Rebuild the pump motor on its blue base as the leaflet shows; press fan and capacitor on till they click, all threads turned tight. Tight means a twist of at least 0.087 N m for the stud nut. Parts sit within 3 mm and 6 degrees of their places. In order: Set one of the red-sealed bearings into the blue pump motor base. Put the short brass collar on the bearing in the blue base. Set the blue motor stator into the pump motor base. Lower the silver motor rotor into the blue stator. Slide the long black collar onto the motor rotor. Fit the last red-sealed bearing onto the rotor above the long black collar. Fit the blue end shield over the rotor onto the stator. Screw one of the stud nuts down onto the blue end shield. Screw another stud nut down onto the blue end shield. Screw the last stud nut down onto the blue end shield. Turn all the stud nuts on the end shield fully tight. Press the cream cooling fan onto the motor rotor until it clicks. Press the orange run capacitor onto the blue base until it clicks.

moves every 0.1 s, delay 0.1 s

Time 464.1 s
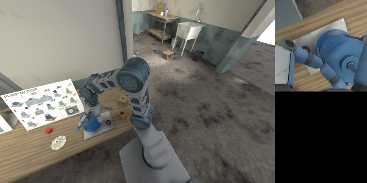C548 R429650321487598486428500569002t500490627i619500642m500510628r379500641e497549313

Ri493500505r507500505
Ri493500505r507500505
Ri493500505r507500505
Rt500509492i509500493r491500493
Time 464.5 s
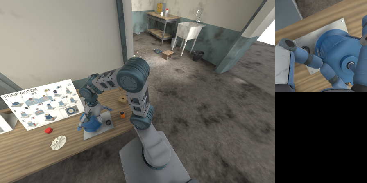C548 R429650321487598486428500569002t500490627i611500648m500510628r388500647e497549313

Ri512500491r488500491
Rr488500491
Ri510500491r491500492
hold
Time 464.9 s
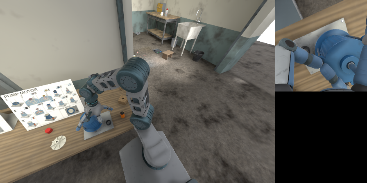C548 R429650321487598486428500569002t500490627i619500642m500510628r380500641e497549313

hold
hold
hold
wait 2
R500500499500515500500
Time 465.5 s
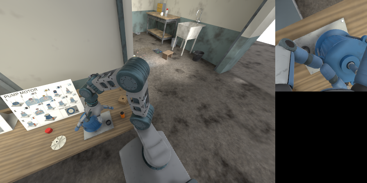C548 R429650321487598486428500569002t500490627i624500637m500510628r374500636e497549313

R500499499500530500500
R500499499500532500500
R500499499500527500500
R500499499500524500500
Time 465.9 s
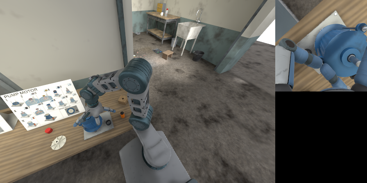C548 R429650321483598491453501588002t500490627i624500637m500511628r374500636e499549311

R500499499501524500500
R500500499501524500500
R500500500500522500500
R500499500500514500500
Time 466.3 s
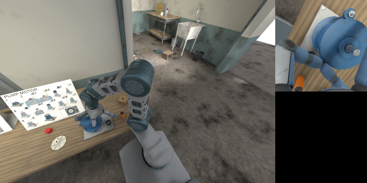C548 R429650321481598498488500599002t500490627i624500637m500511628r374500636e501548308

hold
hold
hold
Rt500505496i501500499m500492493
Rt500499500i501500500m500499500
